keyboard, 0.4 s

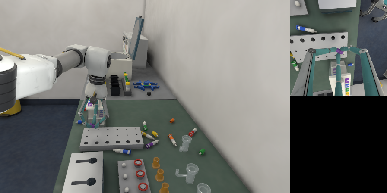R -184 447 677, -12 99 8, -90 -14 41, 14, tips 0 -13 198, 12 6 198, -12 6 198. Base. Camera 541, 3 40 91, 100 -8 0

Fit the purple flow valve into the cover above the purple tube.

> a6 r53 w35 i7 q11 l24 x14
